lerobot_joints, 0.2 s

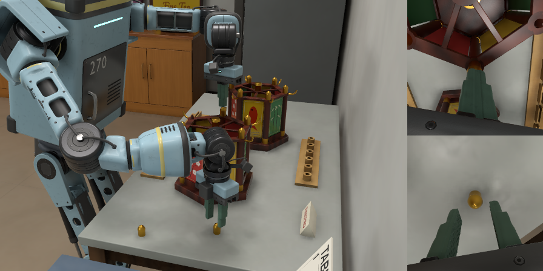R joints 57 30 -50 72 52 -93 -29, 526 -271 49, -1 -1 -100, 84 -54 -1, 36. L joints 96 22 -87 95 87 -93 -34, 450 63 239, 1 1 -100, -95 30 0, 0. Torso joints 510. Base. Camera 765 -1131 690, -27 87 -42, 95 30 0
{"right_j1.pos": 57.4, "right_j2.pos": 29.8, "right_j3.pos": -50.0, "right_j4.pos": 72.3, "right_j5.pos": 51.5, "right_j6.pos": -92.7, "right_j7.pos": -28.7, "right_grip.pos": 33, "left_j1.pos": 96.3, "left_j2.pos": 21.6, "left_j3.pos": -86.6, "left_j4.pos": 95.1, "left_j5.pos": 86.7, "left_j6.pos": -92.8, "left_j7.pos": -34.0, "left_grip.pos": 0, "t1.pos": 509.5, "forward.pos": 0.0, "left.pos": 0.0, "turn_left.pos": 0.0}

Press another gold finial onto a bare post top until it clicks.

{"right_j1.pos": 57.7, "right_j2.pos": 28.3, "right_j3.pos": -50.5, "right_j4.pos": 69.6, "right_j5.pos": 50.9, "right_j6.pos": -91.3, "right_j7.pos": -29.3, "right_grip.pos": 33, "left_j1.pos": 96.3, "left_j2.pos": 21.6, "left_j3.pos": -86.6, "left_j4.pos": 95.1, "left_j5.pos": 86.7, "left_j6.pos": -92.8, "left_j7.pos": -34.1, "left_grip.pos": 0, "t1.pos": 509.5, "forward.pos": 0.1, "left.pos": -0.1, "turn_left.pos": 0.0}
